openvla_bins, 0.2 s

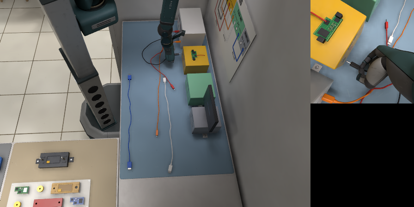R 104 -284 1333, 22 -16 96, -3 99 17, 0, tips 16 37 107, 19 52 108, 7 45 62. Base. Camera 1076, 1 -47 -88

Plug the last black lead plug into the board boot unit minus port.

127 128 128 128 129 126 0 128 128 128 128 128 128 128 128 128 128 128 128
